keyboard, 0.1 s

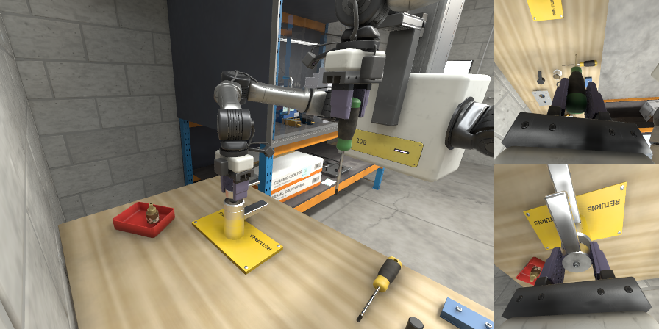R -29 281 542, 0 100 0, 61 0 -79, 43. L 194 61 454, 2 100 -1, 90 -1 44, 28. Base. Camera 426, 1 36 93, 100 -2 0

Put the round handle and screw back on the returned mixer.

R> f1 x10 L> x28
